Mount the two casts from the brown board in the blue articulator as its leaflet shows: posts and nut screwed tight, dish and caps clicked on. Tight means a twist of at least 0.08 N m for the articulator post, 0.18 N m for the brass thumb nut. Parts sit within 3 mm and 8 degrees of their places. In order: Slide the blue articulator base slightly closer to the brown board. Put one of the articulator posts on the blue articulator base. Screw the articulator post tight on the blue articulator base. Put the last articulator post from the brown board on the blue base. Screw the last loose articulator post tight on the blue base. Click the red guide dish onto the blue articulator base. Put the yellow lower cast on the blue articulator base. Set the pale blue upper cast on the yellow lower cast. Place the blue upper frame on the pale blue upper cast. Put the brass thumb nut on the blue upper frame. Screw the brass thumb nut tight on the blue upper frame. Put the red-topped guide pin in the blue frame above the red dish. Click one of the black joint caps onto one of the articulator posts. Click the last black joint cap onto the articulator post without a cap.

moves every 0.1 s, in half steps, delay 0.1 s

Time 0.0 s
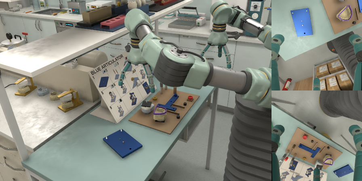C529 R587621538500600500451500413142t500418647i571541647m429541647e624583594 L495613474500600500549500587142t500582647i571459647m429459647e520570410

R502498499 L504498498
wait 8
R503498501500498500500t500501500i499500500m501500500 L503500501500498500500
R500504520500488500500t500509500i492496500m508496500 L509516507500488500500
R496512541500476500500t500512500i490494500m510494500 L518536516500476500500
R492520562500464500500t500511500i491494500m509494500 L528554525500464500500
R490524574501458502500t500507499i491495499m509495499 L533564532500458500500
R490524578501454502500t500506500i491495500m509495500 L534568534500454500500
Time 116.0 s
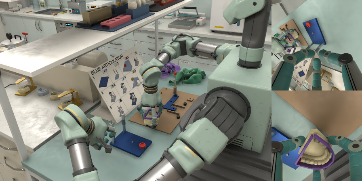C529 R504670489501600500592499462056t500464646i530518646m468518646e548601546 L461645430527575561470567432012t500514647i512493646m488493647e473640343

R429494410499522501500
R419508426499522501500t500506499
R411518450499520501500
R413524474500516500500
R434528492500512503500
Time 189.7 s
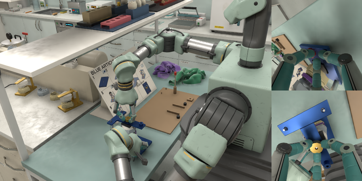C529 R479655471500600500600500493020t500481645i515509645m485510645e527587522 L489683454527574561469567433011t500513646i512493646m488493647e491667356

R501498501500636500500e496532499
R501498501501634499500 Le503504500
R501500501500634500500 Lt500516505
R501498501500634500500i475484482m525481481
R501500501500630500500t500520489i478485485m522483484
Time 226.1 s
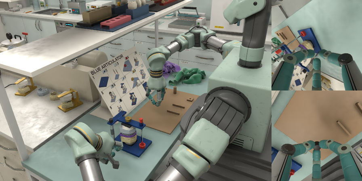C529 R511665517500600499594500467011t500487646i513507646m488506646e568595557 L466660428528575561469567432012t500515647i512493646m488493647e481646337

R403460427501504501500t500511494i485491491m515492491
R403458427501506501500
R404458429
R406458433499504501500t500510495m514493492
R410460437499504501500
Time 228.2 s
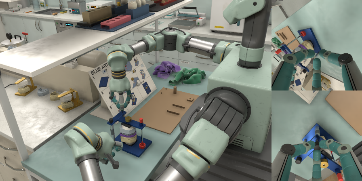C529 R472650489500600499592500462011t500487645i513507646m488507646e531587528 L466660428528575561469567432012t500515647i512493646m488493647e481646337

hold
R504502501500502497500
R504504501
R504508501500500497500
R503508500
R503510500
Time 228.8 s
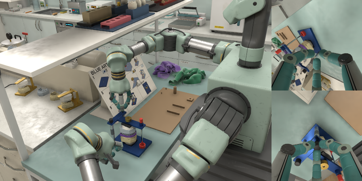C529 R472652489501600499592499461011t500487645i513507646m488507646e531588527 L466660428528575561469567432012t500515647i512493646m488493647e481646337

R503512500
R503514500
R503514500
hold
R504506501
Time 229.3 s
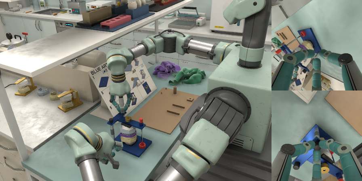C529 R472654489501600500592499462011t500487645i513507646m489507645e530590527 L466659428528575561469567432012t500515647i512493646m488493647e481646337

hold
hold
R504498501
R504494501i484492491m514491492
R503492500
R503494500
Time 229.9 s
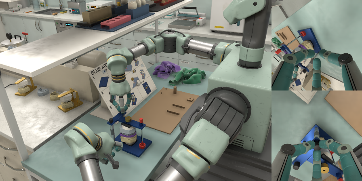C529 R472654489501600499592499462011t500487646i513507646m489507645e530590527 L466660428528575561469567432012t500515647i512493646m488493647e481647338

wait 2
Rt500505498i492496496m507496497
Rt500501500i499500500m501500500
Rt500499500i501501500m499501500
Rt500498499i502501499m498501499
Rt500496499i503501499m497502499
Rt500492500i507504500m493504500
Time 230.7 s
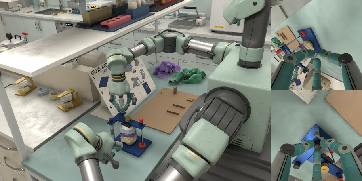C529 R472654489501600499592499462015t500485646i514508647m487508646e530589527 L466660428528575561469567432012t500515647i512493646m488493647e481646337

Rt500492501m493504501
Rt500494501m494503501
hold
hold
R504488501t500499500
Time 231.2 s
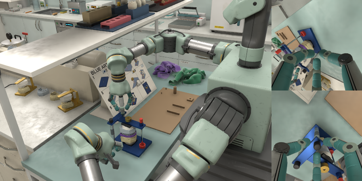C529 R472654489501600500592499462033t500476646i522512647m479512646e530589527 L466660428528575561469567432012t500515647i512493646m488493647e481646337

R506472503
R520462514
R545468534
R570480557
R589490573
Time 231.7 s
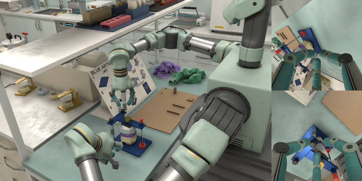C529 R474649491501600500592499462034t500475646i522512647m479513646e533586530 L466660428528575561469567432012t500515647i512493646m488493647e481646337

R594492578
R597494581499500499500
R591494578
R587496574
R576496563
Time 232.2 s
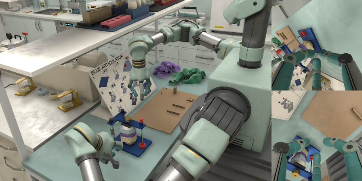C529 R495648509501600499592499462034t500475646i522512647m479513646e552585547 L466660428528575561469567432012t500515647i512493646m488493647e481647337

R559498549
R538498533
hold
R507498504
hold
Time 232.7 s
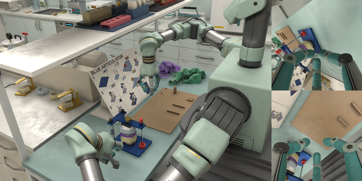C529 R505648518501600499592498462034t500475646i522512647m479513646e565584555 L466660428528575561469567432012t500515647i512493646m488493647e481646337

hold
hold
hold
hold
hold
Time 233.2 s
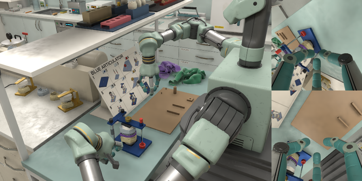C529 R505648518502600499592498462034t500475646i522512647m479513646e565584555 L466660428528575561469567432012t500515647i512493646m488493647e481646337

hold
hold
hold
hold
hold
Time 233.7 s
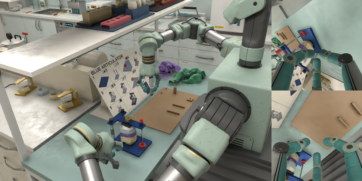C529 R505648518502600499592498462034t500475646i522512647m479513646e565584555 L466660428528575561469567432012t500515647i512493646m488493647e481646337

done
